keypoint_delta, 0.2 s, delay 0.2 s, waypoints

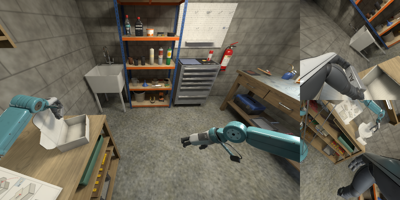R 228 520 276, 4 98 21, -98 0 19, 67, tips 16 6 124, 21 87 125, 4 88 125. L -559 427 450, -15 97 19, 41 23 -88, 78, tips 15 2 125, 20 -92 128, 4 -90 125. Base. Head 12 37. Camera 672, 0 61 80, 100 0 0

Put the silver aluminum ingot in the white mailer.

R500500499501500503501500501t500501500i500500500m500500500 L494596521503487466512524444t501471500i499509501m500510499 B500500500 E500501
